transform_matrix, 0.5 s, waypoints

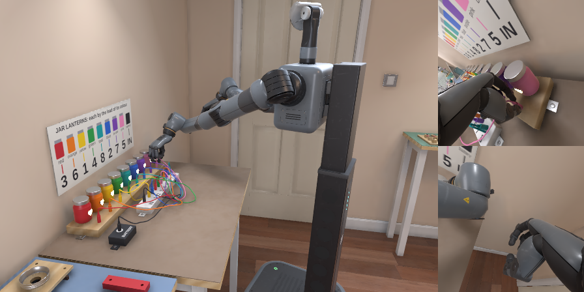R 564 -107 226, 0 0 -100, 100 -5 0, 8, tips 17 29 108, 25 63 109, 6 44 75, -13 40 67. L 701 166 65, -2 5 -100, -27 -96 -4, 0, tips 24 -36 123, 25 -61 123, 6 -35 75, -12 -33 68. Base. Camera -283 1255 617, 48 -82 -31, -86 -50 1
right matrix: 0.052 0.999 0.000 0.564 0.999 -0.052 0.005 -0.107 0.004 -0.001 -1.000 0.226; gripper: 0.008; thumb: 0.017 0.029 0.108; index: 0.025 0.063 0.109; middle: 0.006 0.044 0.075; ring: -0.013 0.040 0.067
left matrix: 0.962 -0.271 -0.023 0.701 -0.270 -0.962 0.049 0.166 -0.036 -0.041 -0.999 0.065; gripper: 0.000; thumb: 0.024 -0.036 0.123; index: 0.025 -0.061 0.123; middle: 0.006 -0.035 0.075; ring: -0.012 -0.033 0.068
base: 0.000 0.000 0.000

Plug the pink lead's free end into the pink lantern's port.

right matrix: 0.052 0.999 -0.001 0.564 0.999 -0.052 0.005 -0.107 0.004 -0.001 -1.000 0.225; index: 0.025 0.063 0.108; middle: 0.006 0.044 0.074
left matrix: 0.962 -0.271 -0.026 0.700 -0.270 -0.962 0.050 0.166 -0.039 -0.041 -0.998 0.063; gripper: 0.010; thumb: 0.024 -0.024 0.124; index: 0.025 -0.068 0.124; ring: -0.013 -0.033 0.068
